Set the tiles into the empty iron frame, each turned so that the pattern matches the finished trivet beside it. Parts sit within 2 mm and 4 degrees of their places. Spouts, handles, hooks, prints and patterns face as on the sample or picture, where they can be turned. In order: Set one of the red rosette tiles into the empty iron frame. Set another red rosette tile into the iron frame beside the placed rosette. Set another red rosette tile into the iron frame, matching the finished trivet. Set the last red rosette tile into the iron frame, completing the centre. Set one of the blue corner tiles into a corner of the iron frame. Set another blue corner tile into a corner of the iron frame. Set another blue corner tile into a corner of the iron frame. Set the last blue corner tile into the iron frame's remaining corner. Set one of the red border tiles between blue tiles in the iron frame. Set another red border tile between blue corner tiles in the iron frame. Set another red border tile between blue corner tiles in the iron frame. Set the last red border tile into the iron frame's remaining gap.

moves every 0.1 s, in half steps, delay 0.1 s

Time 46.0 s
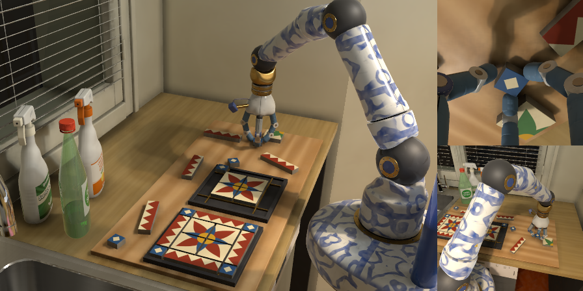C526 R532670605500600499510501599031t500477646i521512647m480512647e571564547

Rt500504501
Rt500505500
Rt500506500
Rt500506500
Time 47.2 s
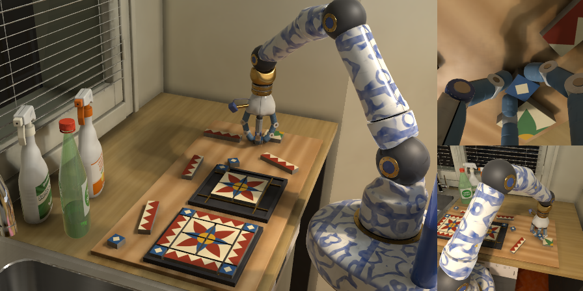C526 R532670605500600499510501599019t500494646i520512646m479512646e571564547

hold
R502488499t500503499
R500474497
R501464489501502502500
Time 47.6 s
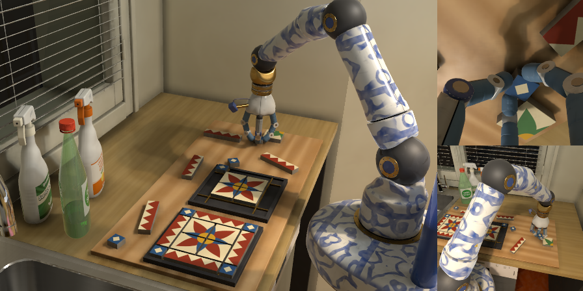C526 R533668604500600499510501599018t500494645i520511646m480511646e571563546

R504462476
R508460453497506502500
R510464428497508505500
R512478406497510505500
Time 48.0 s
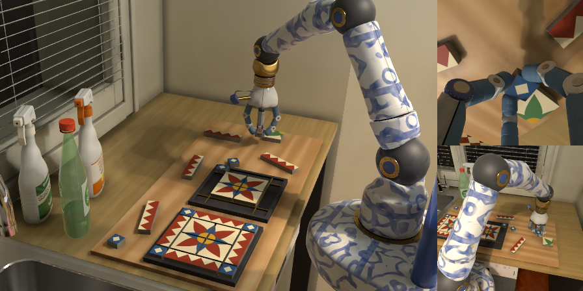C526 R534660597499600499513501599018t500494645i520511646m480511646e577556538

R516492388497512505500
R516498382497512505500
R516500382496512508500
R515502384496512508500
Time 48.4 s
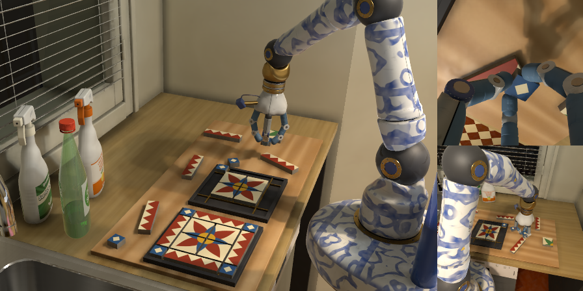C526 R536658577495600498520503598018t500494645i520511646m480511646e584550526

R516506385495512507500
R515510394497512505500
R512514409497510505500
R509516434498506504500
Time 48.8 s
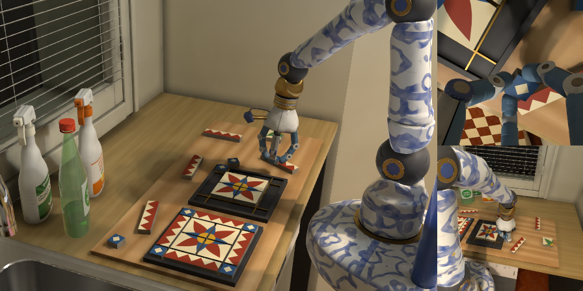C526 R540660551489599498530506595018t500494645i520511646m480511646e597546512

R506518457497504502500
R504512479
hold
R500498500i493498498m506496498
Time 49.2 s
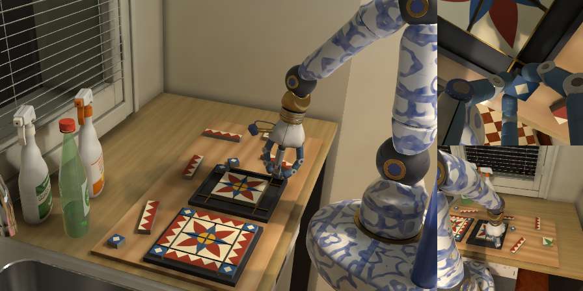C526 R541663543487599497532507594018t500494645i520511646m480511646e599546510

hold
R498500501
R498508501
R500514500
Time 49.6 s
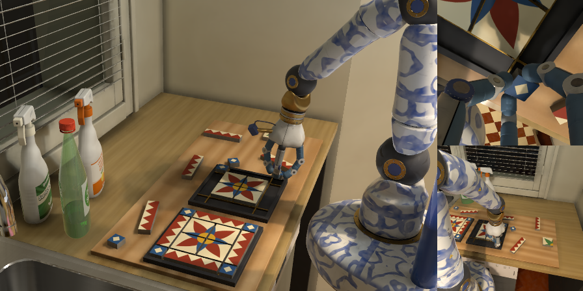C526 R541663543487599496532508594018t500494645i519511646m479510646e598546510

R499518498
R499516498502500499500
R501512502502500496500
R504506502504500492500i494496497m507498498
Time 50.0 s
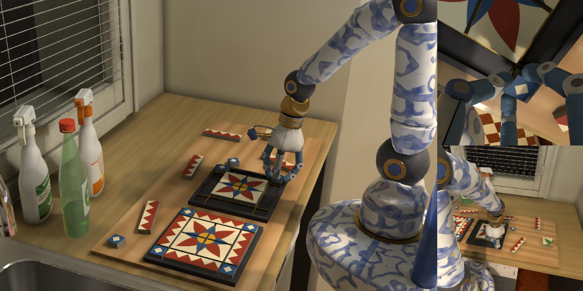C526 R541666543488599497532507595018t500494645i519511646m479510646e596546512

R500504500508502481500
R495506497512502473500
R493506498509500480500
hold
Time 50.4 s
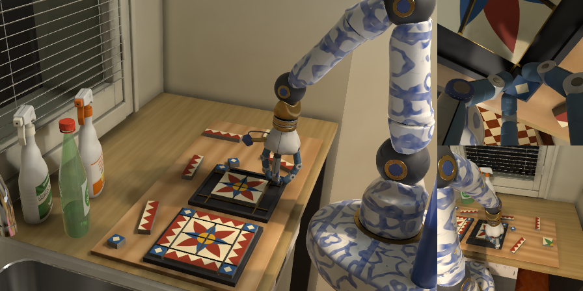C526 R541668543502600503533496594017t500494645i520511646m480510646e590547514

hold
hold
Rt500501500i496499499m503499499
R499500498t500500499i499500500m500500501
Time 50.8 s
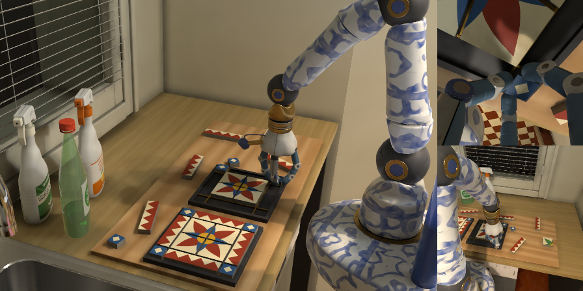C526 R541668543503600504532495594017t500494645i520511646m480510646e590547514

Rt500499500i501501500m499501500
Rt500498500i501501500m498501500
Rt500497500i502501499
Rt500497500i502501500m497501500
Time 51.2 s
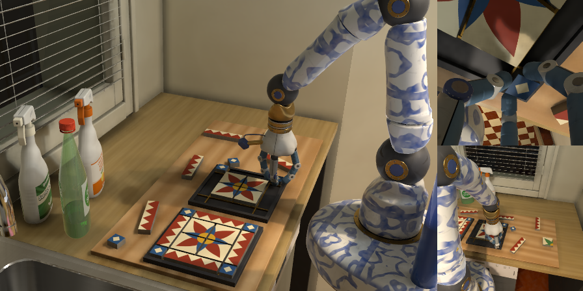C526 R541668543503600504532495594021t500493646i522512647m479511646e590547514

Rt500487501i507505500m491506501
R500498500t500482501i507505500m488508500
R500490500t500484501i505504500m487509500
R498482501i501501500m494505500
